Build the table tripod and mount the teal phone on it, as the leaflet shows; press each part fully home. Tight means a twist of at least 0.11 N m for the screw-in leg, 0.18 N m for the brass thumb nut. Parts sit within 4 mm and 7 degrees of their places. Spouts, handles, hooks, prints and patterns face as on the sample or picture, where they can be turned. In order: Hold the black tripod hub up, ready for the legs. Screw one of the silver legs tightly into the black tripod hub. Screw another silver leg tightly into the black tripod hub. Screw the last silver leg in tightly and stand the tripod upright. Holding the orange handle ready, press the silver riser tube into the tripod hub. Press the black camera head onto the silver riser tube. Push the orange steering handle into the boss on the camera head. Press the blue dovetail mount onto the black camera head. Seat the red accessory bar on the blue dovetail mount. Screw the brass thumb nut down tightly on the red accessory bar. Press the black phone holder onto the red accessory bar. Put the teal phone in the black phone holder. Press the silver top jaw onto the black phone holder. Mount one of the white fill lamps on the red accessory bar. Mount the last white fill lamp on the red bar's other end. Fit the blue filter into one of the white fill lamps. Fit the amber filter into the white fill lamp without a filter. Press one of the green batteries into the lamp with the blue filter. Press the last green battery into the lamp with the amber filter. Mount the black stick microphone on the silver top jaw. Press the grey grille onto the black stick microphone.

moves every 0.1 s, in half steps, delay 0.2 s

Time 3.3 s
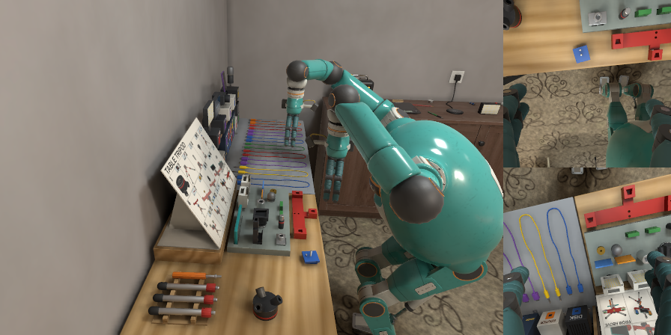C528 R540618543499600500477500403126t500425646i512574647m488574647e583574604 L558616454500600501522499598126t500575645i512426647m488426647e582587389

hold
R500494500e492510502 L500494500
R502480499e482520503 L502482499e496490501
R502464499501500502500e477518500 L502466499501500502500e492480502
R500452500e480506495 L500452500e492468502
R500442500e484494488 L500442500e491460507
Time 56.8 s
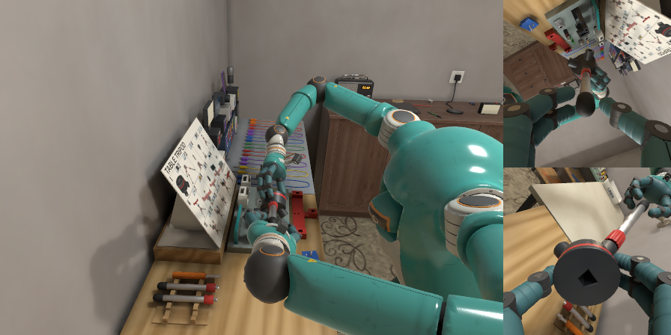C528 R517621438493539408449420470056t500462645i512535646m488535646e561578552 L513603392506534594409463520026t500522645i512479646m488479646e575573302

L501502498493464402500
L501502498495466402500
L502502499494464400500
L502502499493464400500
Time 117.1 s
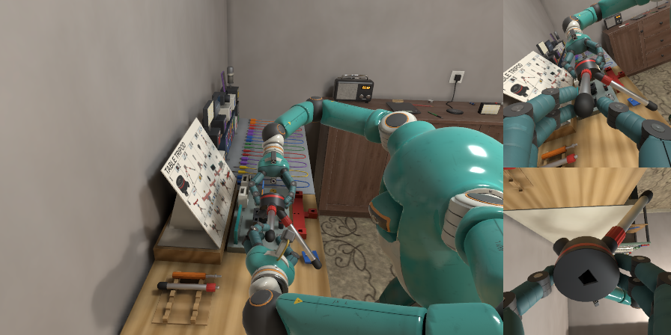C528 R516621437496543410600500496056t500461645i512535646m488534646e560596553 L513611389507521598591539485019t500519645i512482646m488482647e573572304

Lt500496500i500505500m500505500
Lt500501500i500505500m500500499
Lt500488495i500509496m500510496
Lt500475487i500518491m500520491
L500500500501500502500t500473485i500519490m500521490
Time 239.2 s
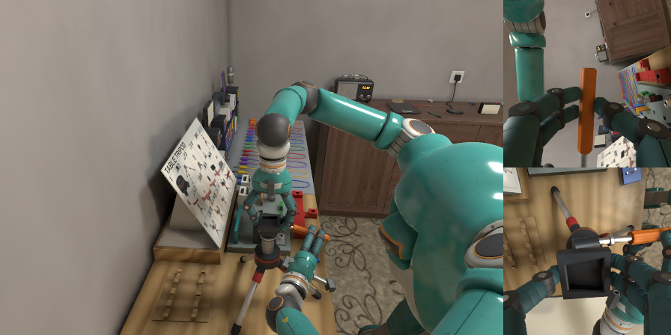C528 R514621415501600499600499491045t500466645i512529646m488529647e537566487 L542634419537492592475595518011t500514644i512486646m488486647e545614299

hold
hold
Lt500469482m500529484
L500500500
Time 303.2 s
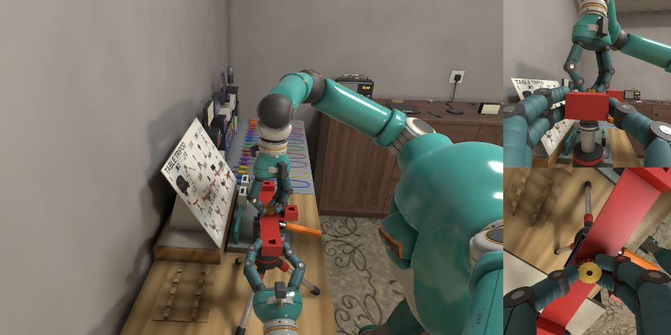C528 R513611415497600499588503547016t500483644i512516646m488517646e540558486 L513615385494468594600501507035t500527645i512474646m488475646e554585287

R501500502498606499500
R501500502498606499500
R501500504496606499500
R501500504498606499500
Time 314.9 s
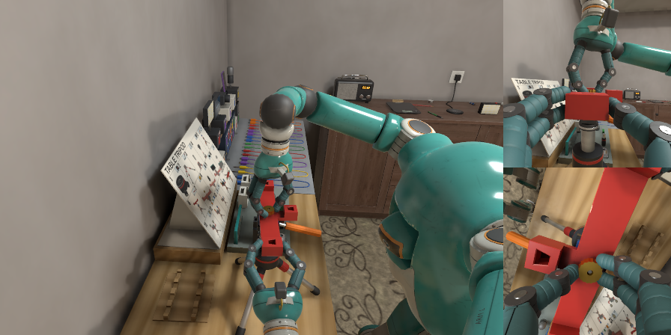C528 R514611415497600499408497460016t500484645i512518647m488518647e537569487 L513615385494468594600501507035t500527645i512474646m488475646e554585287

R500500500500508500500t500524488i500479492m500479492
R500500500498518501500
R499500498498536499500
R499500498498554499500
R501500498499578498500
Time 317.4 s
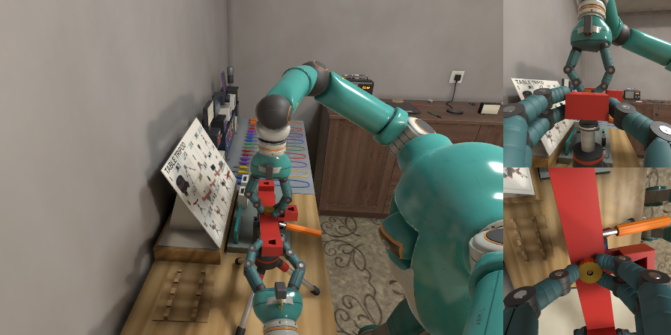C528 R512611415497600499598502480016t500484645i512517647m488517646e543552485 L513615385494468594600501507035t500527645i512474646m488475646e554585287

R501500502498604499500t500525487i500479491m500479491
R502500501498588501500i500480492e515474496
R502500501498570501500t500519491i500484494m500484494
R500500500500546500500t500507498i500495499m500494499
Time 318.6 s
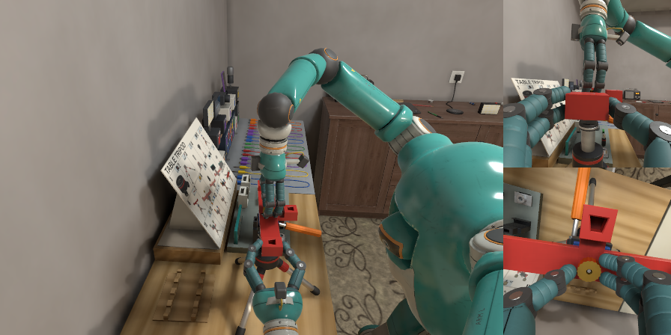C528 R513610416497600498525499403026t500479646i512522647m488522647e548544484 L513615385494468594600501507035t500527645i512474646m488475646e554585287

R499498498502402501500
R498500501502394501500
R500500500502392501500e491518505
R499500498503392503500
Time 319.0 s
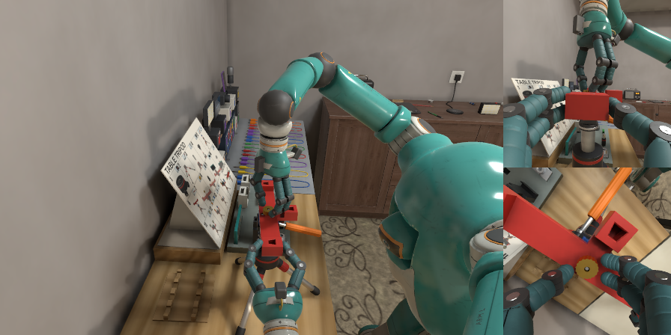C528 R513609415497600499572501430029t500477646i512523647m488523647e546547484 L513615385494468594600501507035t500527645i512474646m488475646e554585287

R499500498503392503500
R499500498502392501500
R500502500504392501500
R500500500502392501500
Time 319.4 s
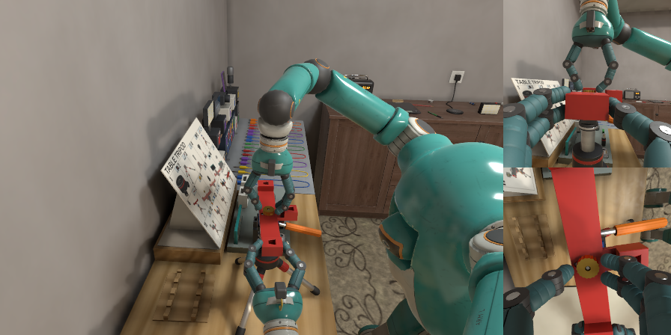C528 R513609415496600499600504502029t500477646i512523647m488523647e543552485 L513615385494468594600501507035t500527645i512474646m488475646e554585287

R501500498502392501500e493518504
R502500499502392501500
R501500498503392503500
R500500500503392503500
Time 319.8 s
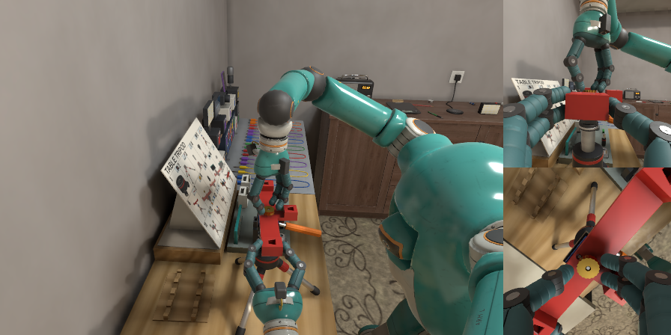C528 R513609415497600499568503573029t500477646i512523647m488523647e541557486 L513615385494468594600501507035t500527645i512474646m488475646e554585287

R500500500502392501500e494514502
R501500502504392501500
R502500499504392501500
R502502499502392501500
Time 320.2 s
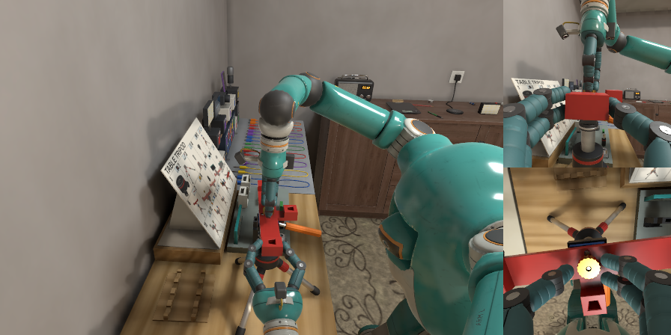C528 R513609415496600498496501600029t500477646i512523647m488523647e539560486 L513615385494468594600501507035t500527645i512474646m488475646e554585287

R500500500502392501500
R501500502502392501500
R501502502502392501500e496512501
R501504502502392501500
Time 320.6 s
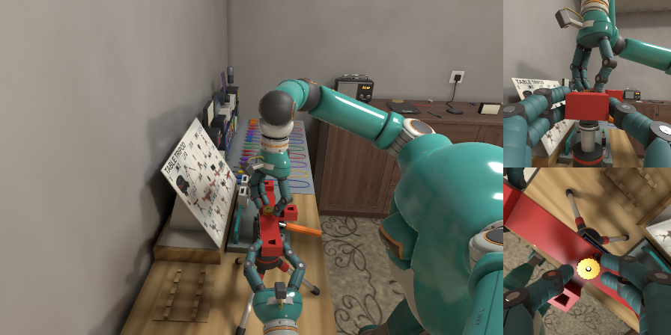C528 R513609415497600498426499567029t500477646i512523647m488523647e538565486 L513615385494468594600501507035t500527645i512474646m488475646e554585287

R502508501502394501500
R502510501502410501500
R501510502502432501500t500505500i500496500m500495500
R501506502502454501500t500505500i500495500m500494500
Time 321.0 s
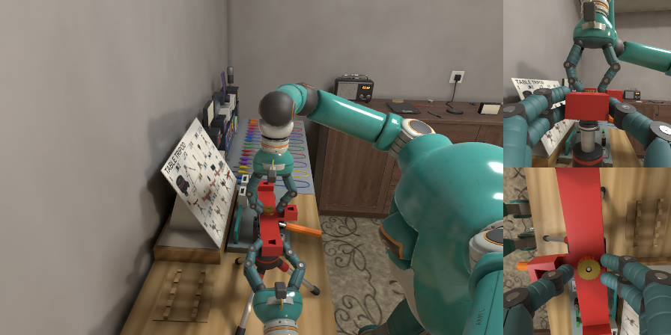C528 R514610415497600498400497494029t500477646i512523647m488523647e537568487 L513615385494468594600501507035t500527645i512474646m488475646e554585287

R500502500501472502500t500505500i500495500m500494500
Rt500506500i500495500m500499500
R500502500500500500500t500507498i500495499m500494498
Rt500520491i500485494m500483493
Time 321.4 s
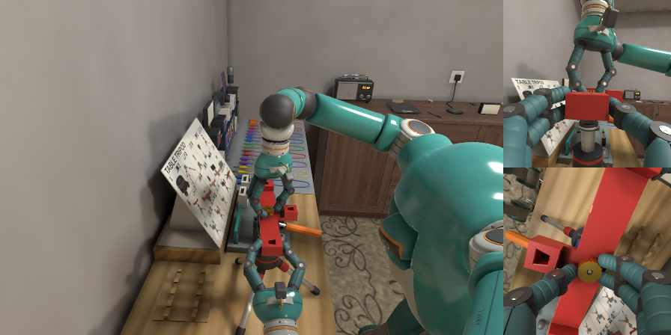C528 R514611415497600498409496458021t500481646i512520647m488519647e536570487 L513615385494468594600501507035t500527645i512474646m488475646e554585287

Rt500531482i500475488m500473487
Rt500532481i500474488m500473487
Rt500525486i500480491m500478490
R500500500500502500500t500523488i500482493m500479491
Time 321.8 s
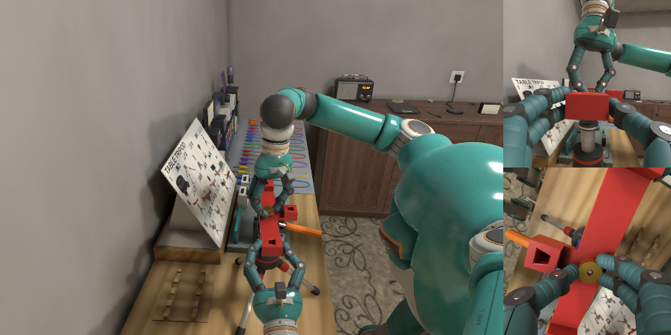C528 R514611415497600498410496458016t500484645i512518646m488517646e536571487 L513615385494468594600501507035t500527645i512474646m488475646e554585287

R500500500500508500500
R500500500499518498500
R500500500499536498500
R499500498498554499500
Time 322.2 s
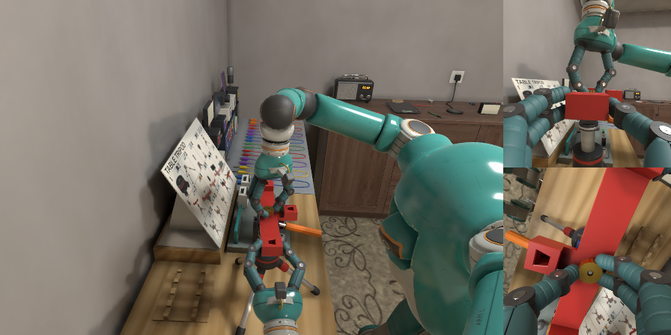C528 R514611415497600498408496460016t500484645i512517646m488518646e536570487 L513615385494468594600501507035t500527645i512474646m488475646e554585287

R499500498498578499500e504484501
R499500498498596499500
R499500498498604499500
R499500496498606499500
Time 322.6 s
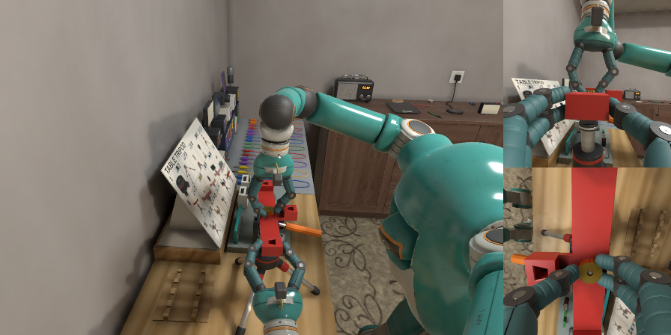C528 R514611415497600498400497498016t500484645i512517646m488518646e537569487 L513615385494468594600501507035t500527645i512474646m488475646e554585287

R499500498496608499500
R498500499496608499500e506480498
R498500499497608497500
R498500499497606497500
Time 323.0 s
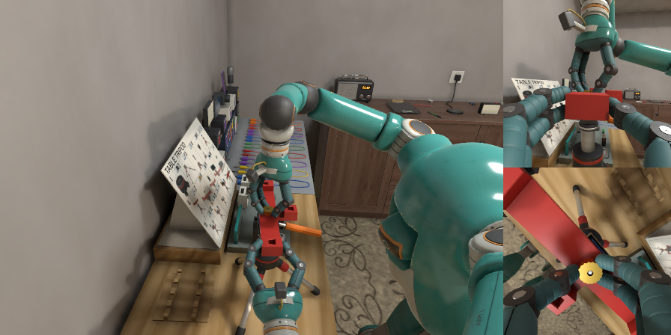C528 R513611414496600498427498569016t500484645i512517646m488518646e537566486 L513615385494468594600501507035t500527645i512474646m488475646e554585287

R498500499496606499500
R498500499496606499500
R498500501496606499500e508478498
R498500501498608499500
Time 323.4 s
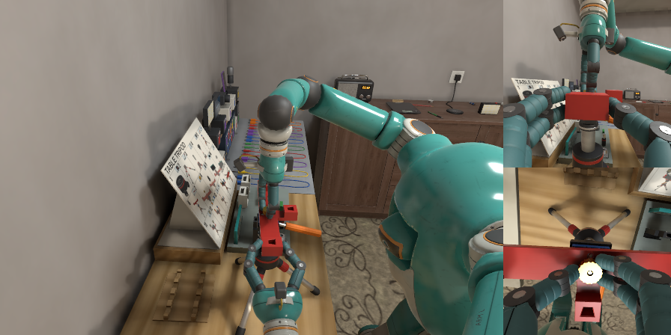C528 R513611414497600499497501600016t500484645i512517646m488517646e539562486 L513615385494468594600501507035t500527645i512474646m488475646e554585287

R498500501498608499500m500479492
R498500501496604499500
R498500501496578499500t500525487i500481492m500478491
R498500501498552501500t500528484i500478490m500475489
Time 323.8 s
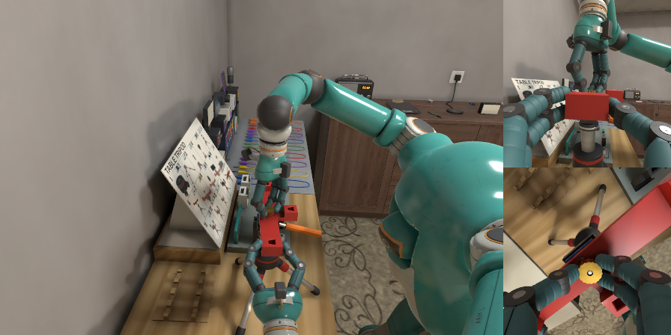C528 R512611415497600499569503572016t500484645i512517646m488517646e540558486 L513615385494468594600501507035t500527645i512474646m488475646e554585287

R498500501498542501500t500530482i500476489m500473488e507488502
R500500500498538501500t500532481i500475488m500471487
R500500500498538501500
R498500501499538502500m500472487
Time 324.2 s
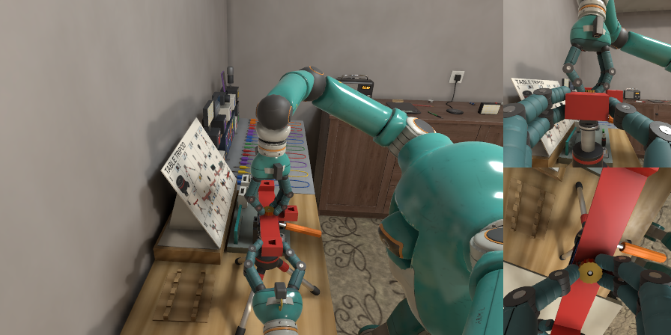C528 R512611415497600499594503534015t500484645i512517646m488517646e541556486 L513616385494468594600501507035t500527645i512474646m488475646e554585287

R500500500499538502500
R500500500500538500500
R500500500500538500500
R500498500500536500500t500530483i500477490m500473488
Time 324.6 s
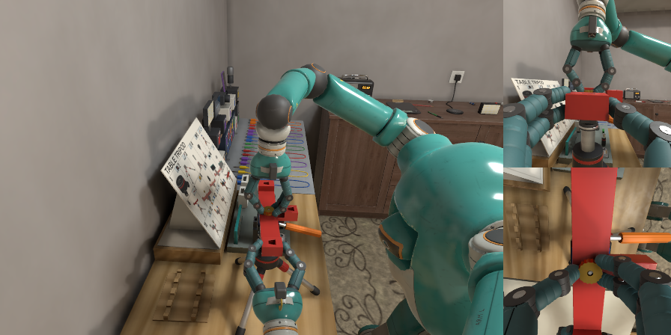C528 R512611415497600498600503506015t500484645i512517646m488517646e542554486 L513615385494468594600501507035t500527645i512474646m488475646e554585287

R500498500498536501500t500525487i500482492m500478491
R500500500499538502500t500527485i500479491m500475489
R500500500501538502500t500530482i500477490m500473488
R500500500500538500500t500532481i500475489m500472487
